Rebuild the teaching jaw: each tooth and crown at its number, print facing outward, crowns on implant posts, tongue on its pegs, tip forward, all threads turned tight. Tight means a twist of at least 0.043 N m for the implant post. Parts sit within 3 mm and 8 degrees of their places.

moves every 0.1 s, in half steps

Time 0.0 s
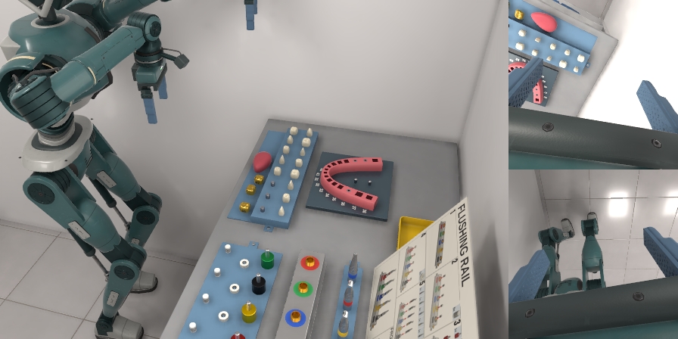C538 R433661515500600499493499400110e393618455 L493632590500600500506500600110e430611613

hold
R500494500 L500494500e500494500
R500482500e500482500 L500482500e500482500
R500466500e500466500 L500466500e499468496
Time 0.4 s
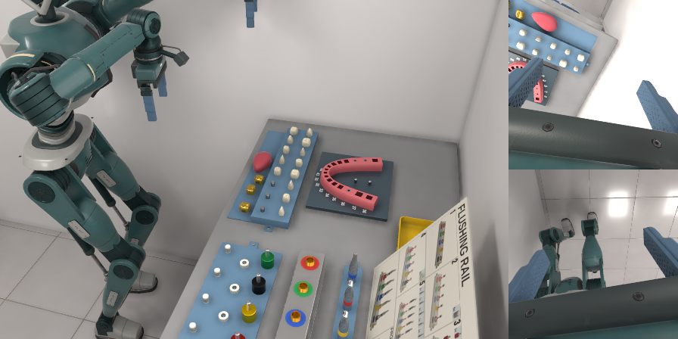C538 R433658515500600499493499400110e393617455 L493629590500600500506500600110e430609613

R500452500e500456500 L500452500e497460488
R500446500e501452502 L500446500e496454486
R500450500e501452502 L502448499e498454494
R500454500e500454500 L502452499e499454498
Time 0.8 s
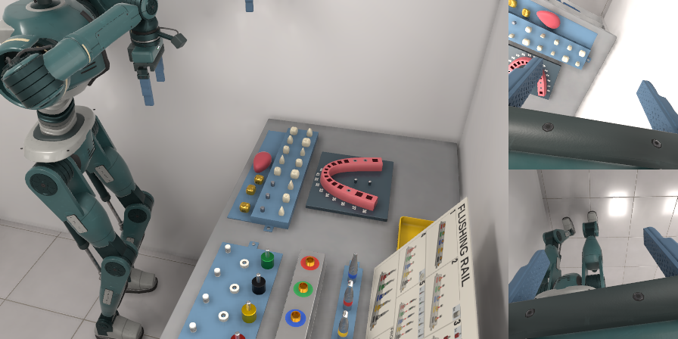C538 R433647515500600499494499400110e393607455 L493618590501600500506500600110e429600611

R500458500e500456500 L502458499e501456502
R500468500e499460498 L502468499e507456517
R500484500e499476498 L502484499e506474516
L501496502
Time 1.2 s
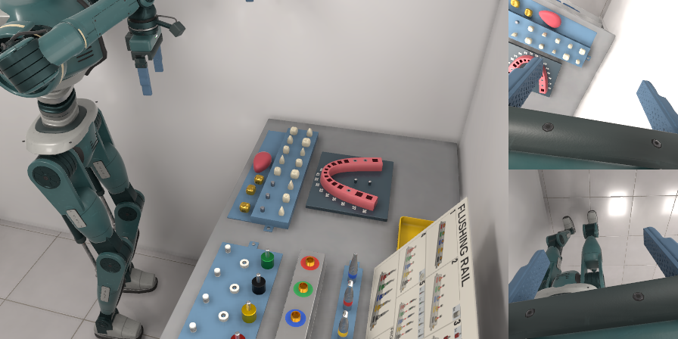C538 R433642516500600499494499400110e393599455 L493612590500600500506500600110e430591613

hold
hold
hold
hold
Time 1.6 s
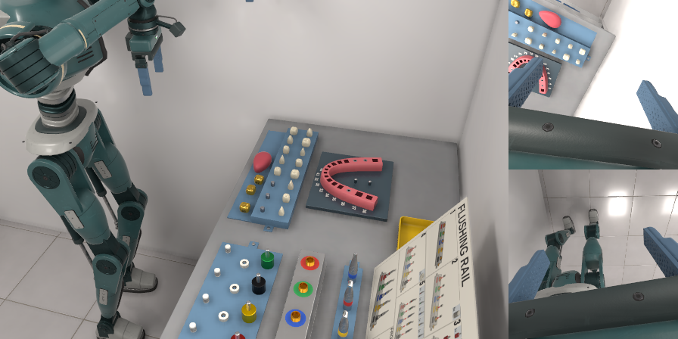C538 R433642515500600499494499400110e393599455 L493612590500600500506500600110e430592613

B502498497
B508494490
B515488480
B521483471
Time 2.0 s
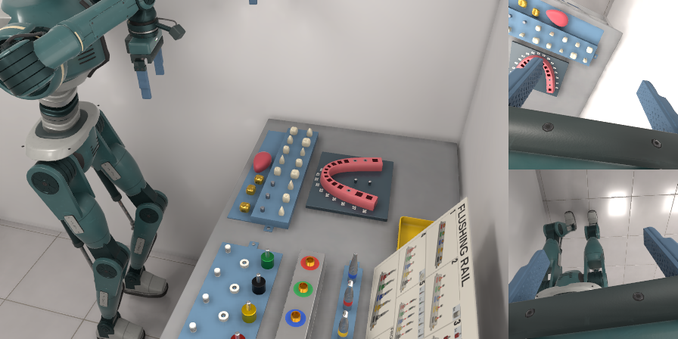C538 R435641509500600499490499401110e392599451 L497612581501600500510500599110e434591608

B526477464
B531473457
B536469450
B539466445
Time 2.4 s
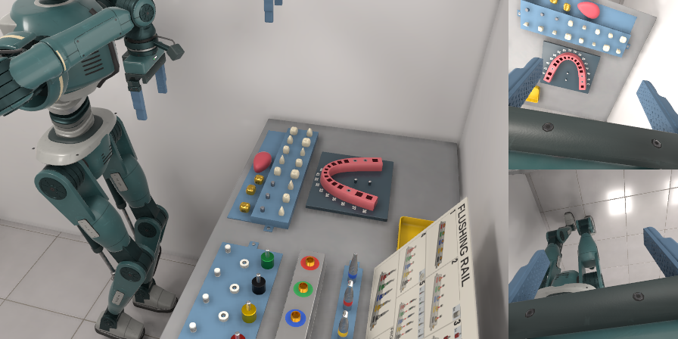C538 R438642484500600499476499403110e388599434 L509612547500600500524500597110e449592585

B542463441
B543461439
B544461437
B544461437
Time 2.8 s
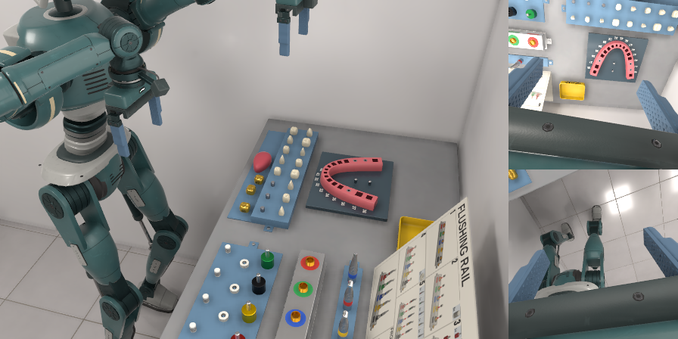C538 R437642450499600500459499409110e379599411 L519612499500600500541500591110e466592548

B544461438
B542462441
B539465444
B536469449
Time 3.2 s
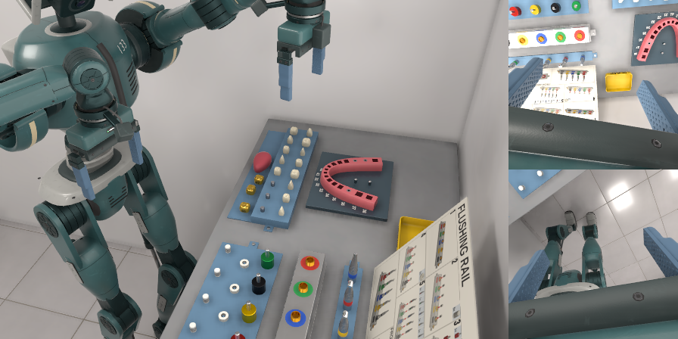C538 R431642422499600500445499416110e366599390 L519613458500600500555499584110e476592509

B532473455
B527477462
B522482470
B516487479
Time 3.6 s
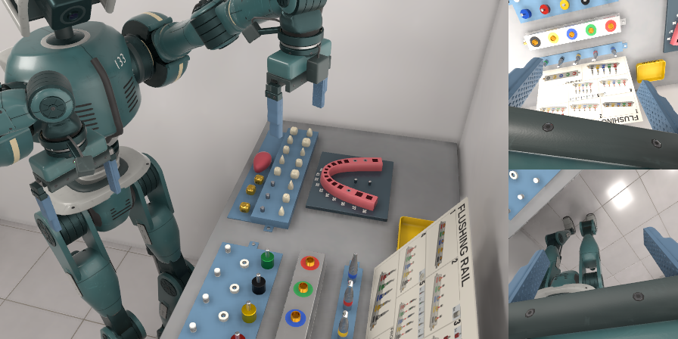C538 R423642401499600500435500424110e355599378 L515612425501600500565499576110e478592484

B509492487
hold
hold
hold
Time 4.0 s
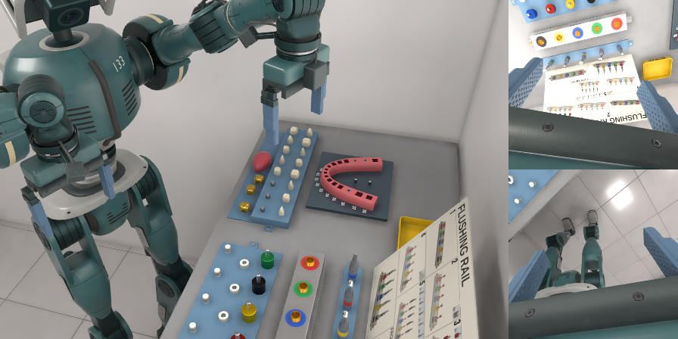C538 R422642399499600500434499425110e353599376 L514612422501600500566500575110e478592479

hold
hold
hold
hold
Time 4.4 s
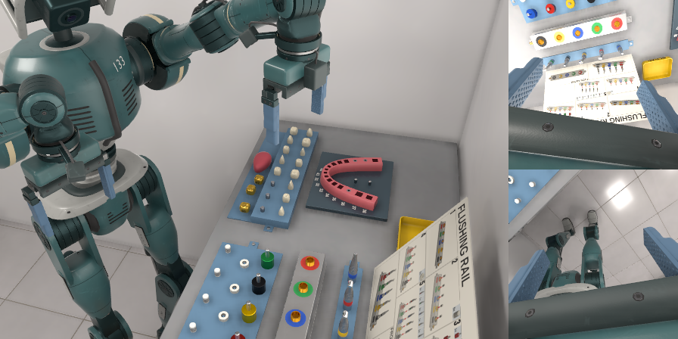C538 R422642399499600500434499425110e353599376 L514612422501600500566500575110e479592479

L503506508
L501514519499500498500
L499516527
L497520536497498499492
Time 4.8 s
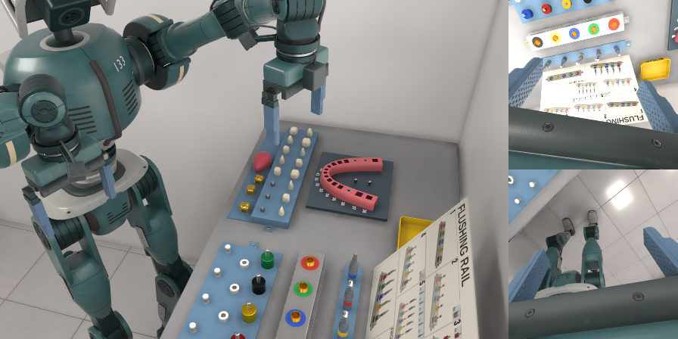C538 R422642399499600500434499425110e353599376 L514615426502600500566499575110e489589490

L497530545496498498500
L497540560496498498486
L498552576497498495500
L496560587496498493487e550516618
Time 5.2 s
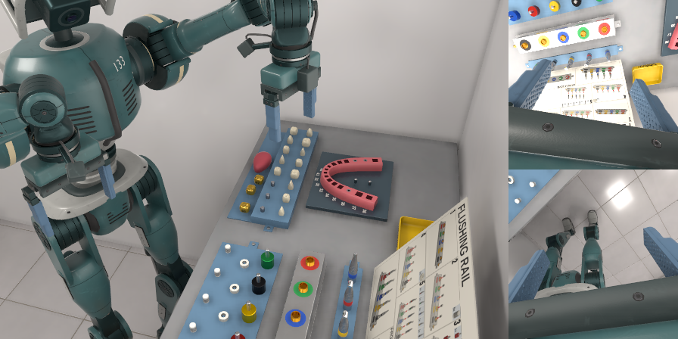C538 R422642399499600500434499425110e353599376 L514625440505600497564499577088e502591510

L493568598493498493500e541522626
L493574608493496493482e533534632
L494580614493496490500e522544634
L496580616492496488488e509550633
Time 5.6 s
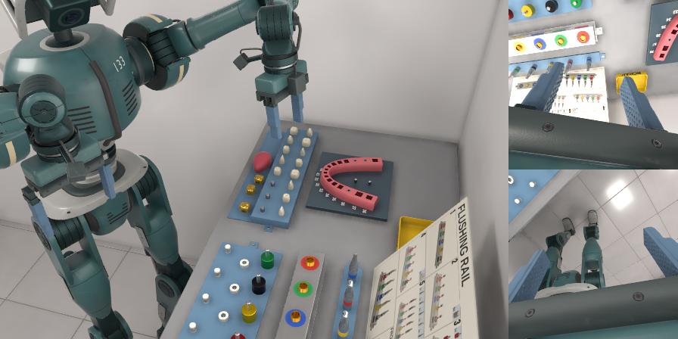C538 R422642399499600500434499425110e353599376 L513639460511599491562500578066e509598539

L494580614492496488500e497554632
L494580614492494488500
L497580615492494488500
L498580616492494488500
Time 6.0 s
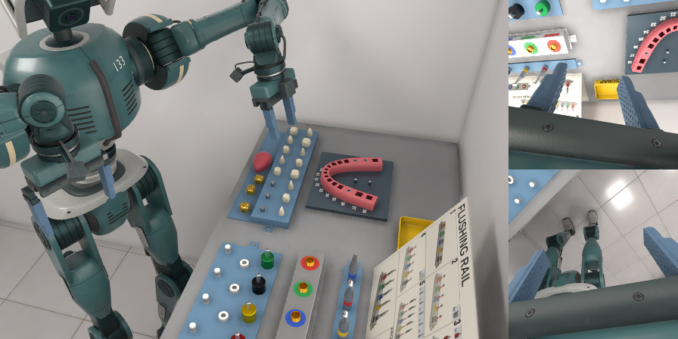C538 R422642399499600500434499425110e353599376 L512659488522596484558500581059e506612567

L502580614492494488500
L508578613491494487500
L522580615492494488500
L534580619494494487500e364584603
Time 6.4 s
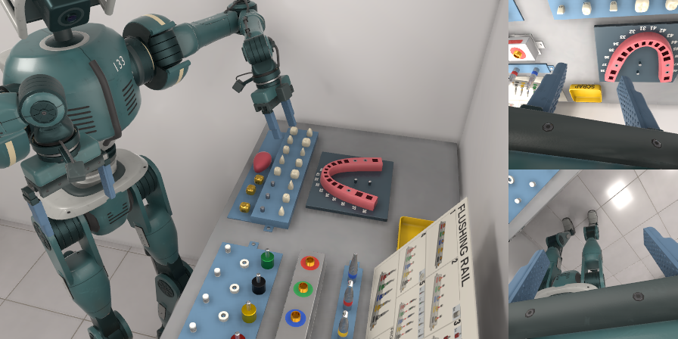C538 R422642399499600500434499425110e353599376 L515676512531593479555500583059e486631594

L528580625494494487500e343574585
L510578630495494489500e325560569
L488576626496494491500e322538547
L470570609496496491500e334516524
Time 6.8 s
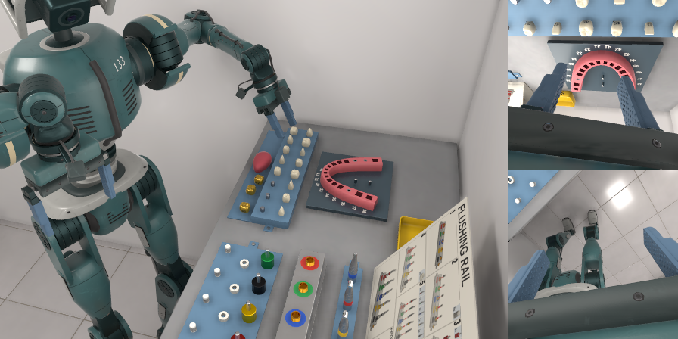C538 R422642399499600500434499425110e353599376 L515693538539589476552500585059e451643609

L463558585e373478515
L467546558498498497500e420450510
L478536543498498497500e456446506
L489528538e476454504
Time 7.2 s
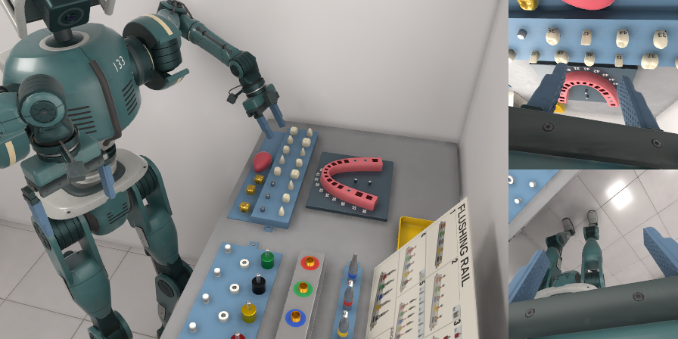C538 R422642399499600500434499425110e353599376 L509702550543587474551500586059e431636611

L497518528e492468503
L499510513e499482503
Le501494502
hold
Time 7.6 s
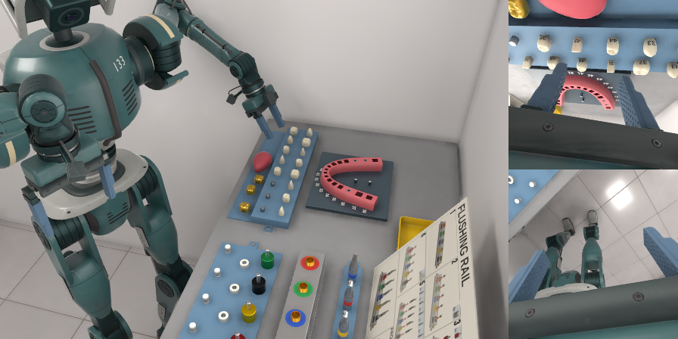C538 R422642399499600500434499425110e353599376 L509704553543587474551500586059e430631611

L500498500500498500494
L499504488501498502500e516500502
L500510471503500505474e547494502
L497520445508500516500e594500500
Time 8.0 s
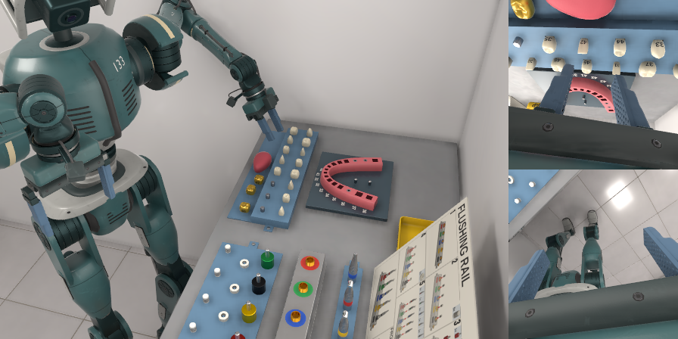C538 R422642399499600500434499425110e353599376 L509705550541588476550500586045e434631611

L492528419515498526481e643518487
L490532406518496534500e676524464
L491534407521496539500e691510437
L490532413523498538500e686486412
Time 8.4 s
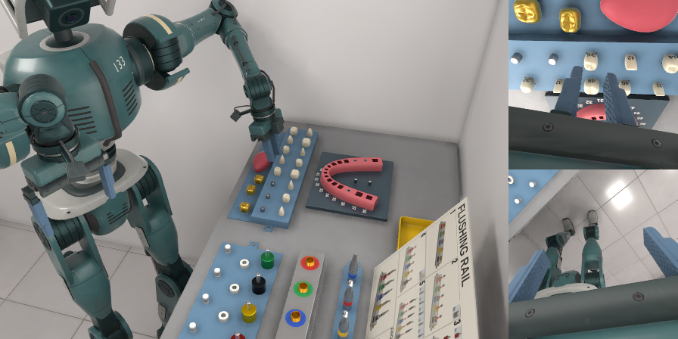C538 R422642399499600500434499425110e353599376 L507712530516598491548500588026e469634604

L490532420518498531500
L492530431513498523500
L493524450508500516500e572490428
Re500506500 L495516467504500509500e537504458
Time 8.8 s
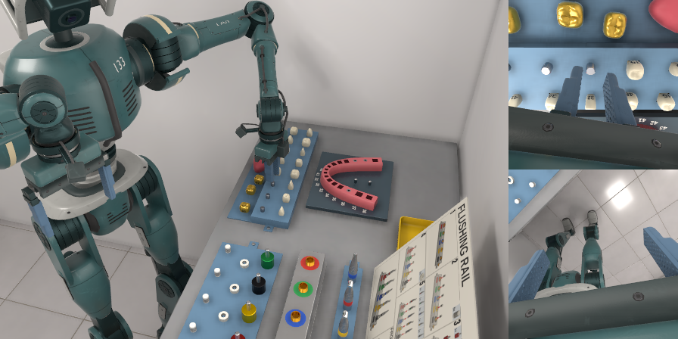C538 R422642399499600500434499425110e353599376 L506718518502600500548499588026e496630585

L497508485
L498502494498500501500
hold
hold
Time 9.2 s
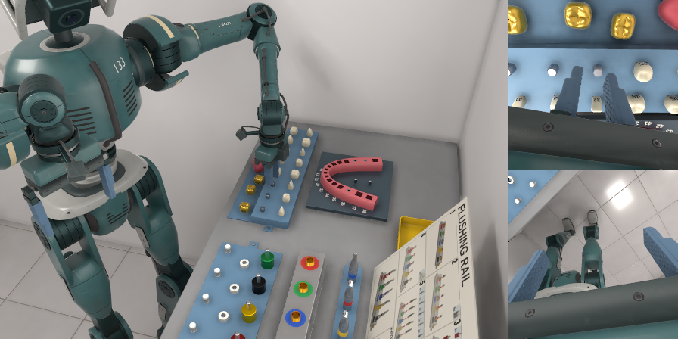C538 R422642399499600500434499425110e353599376 L505719516500600500547500588026e498630583

L502504506
L501510509
L502514506
L501518502
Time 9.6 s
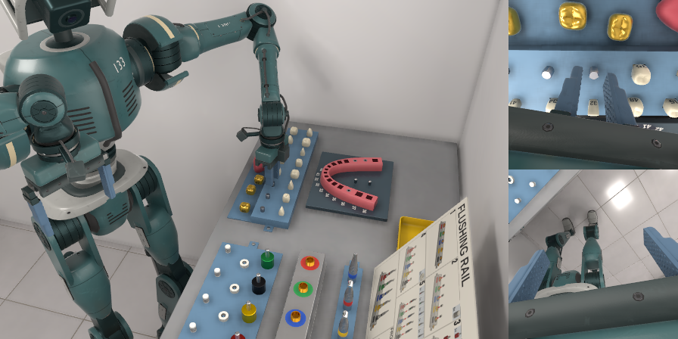C538 R422642399499600500434499425110e353599376 L506721517500600500547500588026e497631583

L500518500
L500514500
L500508500
L500506500
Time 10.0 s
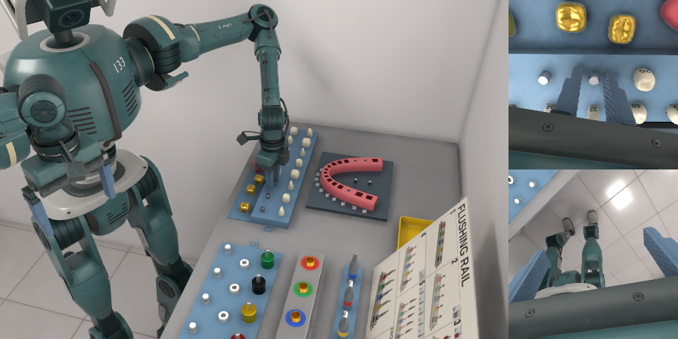C538 R422642399499600500434499425110e353599376 L505723517500600500547500588026e498631582

hold
hold
L500500500500500500474
hold
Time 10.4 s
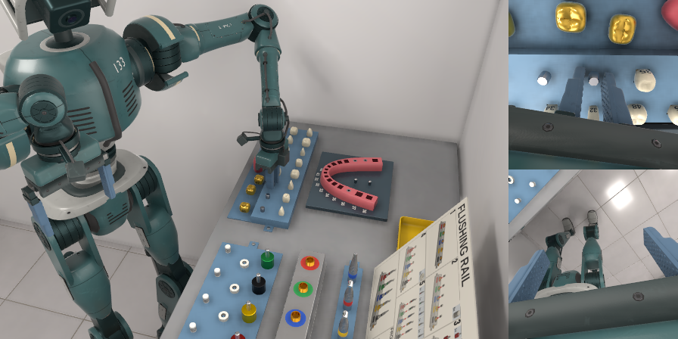C538 R422642399499600500434499425110e353599376 L506724517500600500547500588021e499631581

hold
hold
hold
hold
L500482500
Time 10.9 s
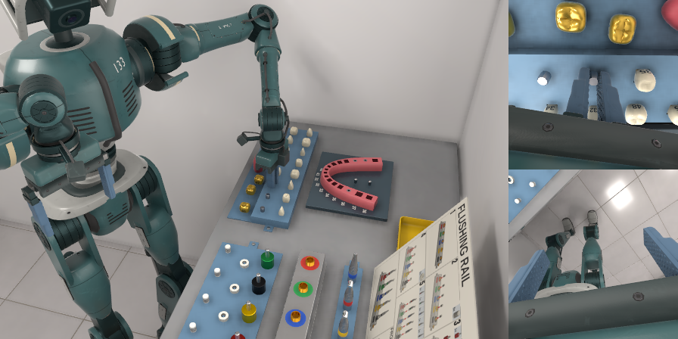C538 R422642399499600500434499425110e353599376 L506724517500600500547500588011e499631581

L504460502500494500500
L523440509500468500500
L546432515500438500500
L572450522500414500500
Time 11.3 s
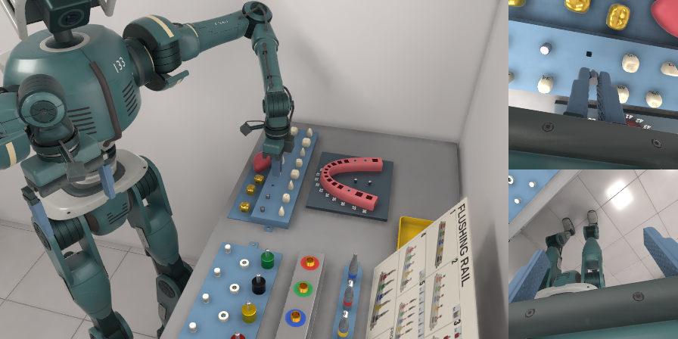C538 R422642399499600500434499425110e353599376 L510712519500600500526500597011e494630587

L587474526500402500500
L591492528500396500500
L585498527500396500500
L580500526500396500500
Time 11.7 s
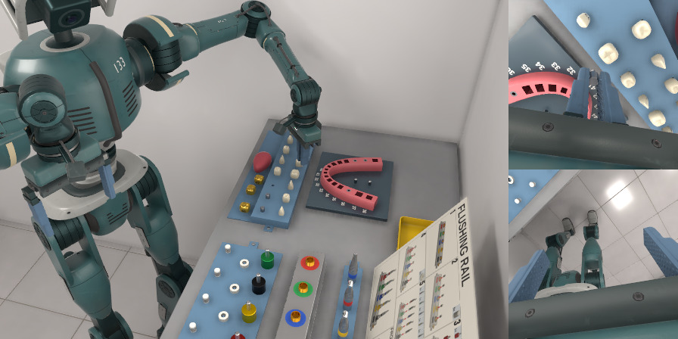C538 R422642399499600500434499425110e353599376 L527709524500600500461500592011e495630586

L579500524499394498500
L576502524499394498500e518494481
L579500524500396500500e522492476
L582500525502396499500e525494469
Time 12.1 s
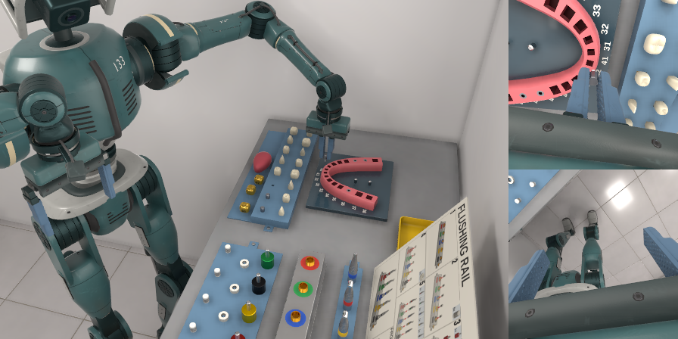C538 R422642399499600500434499425110e353599376 L546709530499600499404499529011e498629582

L583500527502394499500e526498466
L585500527501396497500e528498460
L588502528499402498500
L583510527500418500500
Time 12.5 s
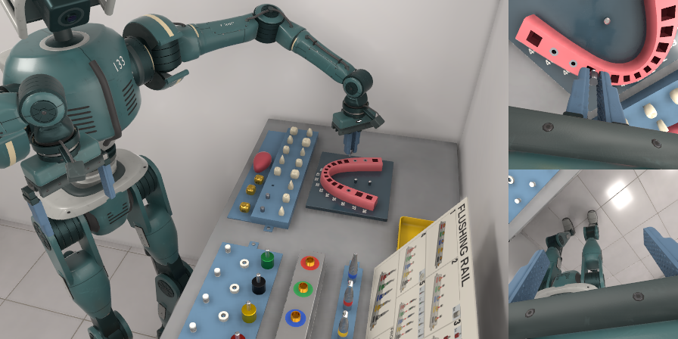C538 R422642399499600500434499425110e353599376 L564709535500600500411499454011e505628573

L570518523502436499500
L543526514502460499500
L518528505501480497500
L504518502
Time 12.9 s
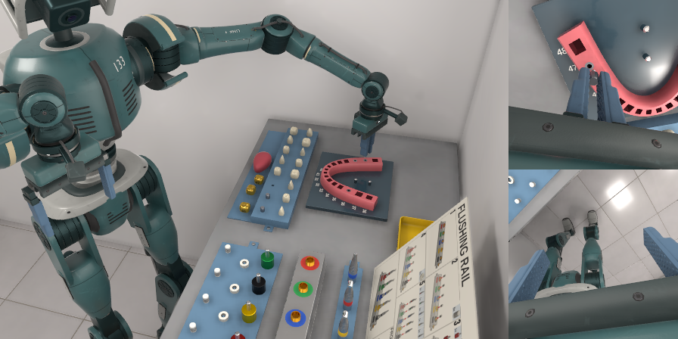C538 R422642399499600500434499425110e353599376 L574714538500600500431500428011e509632564

L501506502500498500500
hold
hold
hold
L499502503
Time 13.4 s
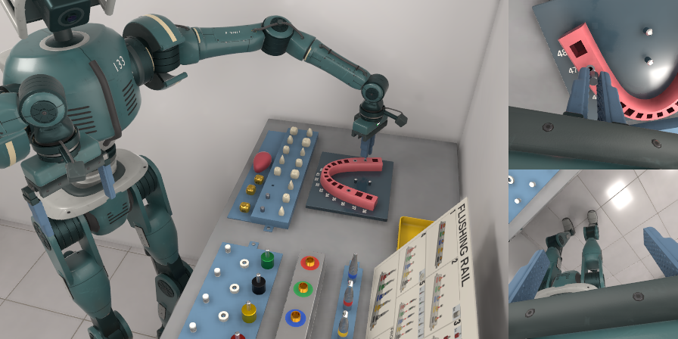C538 R422642399499600500434499425110e353599376 L574715539500600500432500427011e509632563

L502504506500502500500
L502508506
L501510502
L500512500
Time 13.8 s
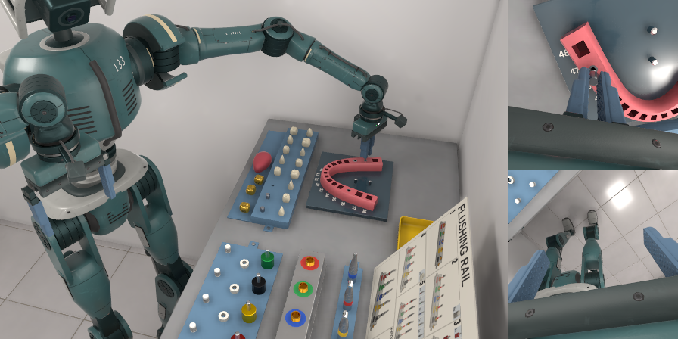C538 R422642399499600500434499425110e353599376 L575716540500600500431500428011e509633563

L500512500
L500512500
L500508500
hold
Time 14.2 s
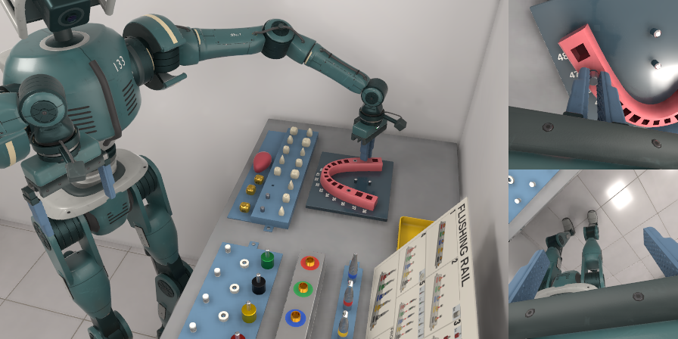C538 R422642399499600500434499425110e353599376 L575718540500600500431500427011e509634562

hold
L499502498500544500500
L499502498500590500500
L500502500500608500500e500500500
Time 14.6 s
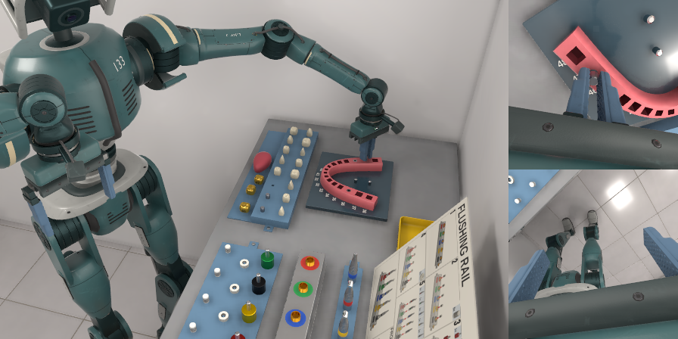C538 R422642399499600500434499425110e353599376 L575718540500600500412500452011e509635562

L500502500500610500500
L499502498500610500500
L499502498500610500500
L499502498500610500500
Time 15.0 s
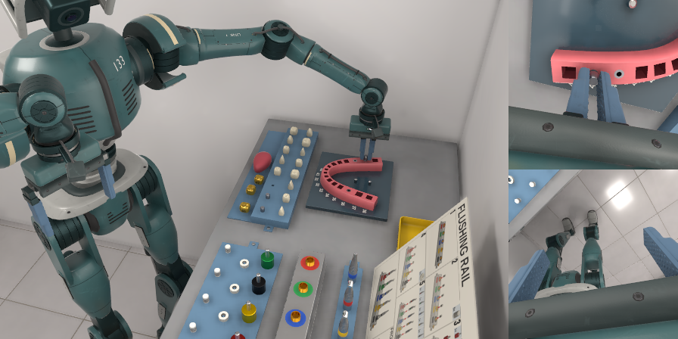C538 R422642399499600500434499425110e353599376 L575719540500600500402500521011e509635562

L499502498500610500500e502500499
L499502498500610500500
L499502498502610499500
L499502498500610500500
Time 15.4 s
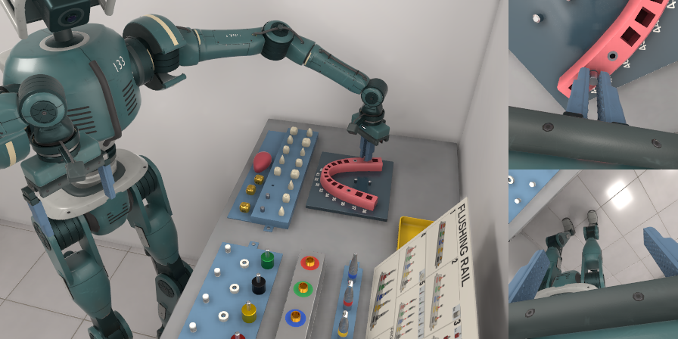C538 R422642399499600500434499425110e353599376 L575719539500600500457500590011e509636563

L499502498501610502500e499502498
L497502499501610502500
L497502499500610500500
L497502499500610500500e499498503
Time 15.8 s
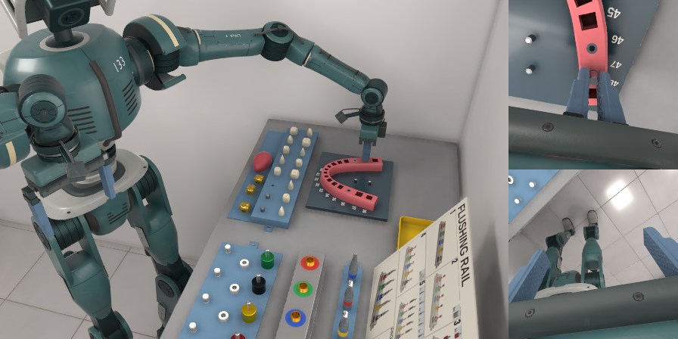C538 R422642399499600500434499425110e353599376 L575719539500600500526500597011e509636563

L497502499501612502500
L499502498503610501500
L497502499500610500500
L498502501500610500500
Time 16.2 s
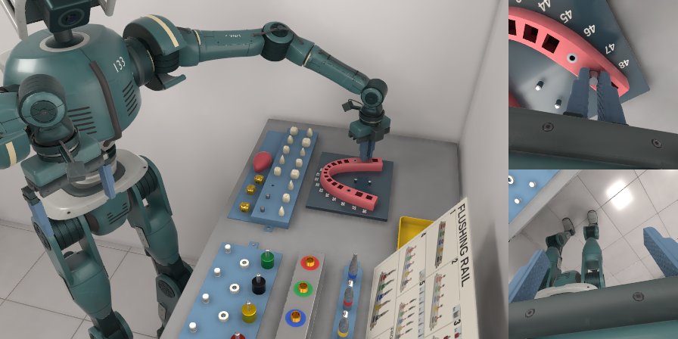C538 R422642399499600500434499425110e353599376 L575719539500600500592500538011e509637563

L498502501501610502500e499500498
L498502501503610501500
L500502500502610499500
L500502500500610500500e499496498
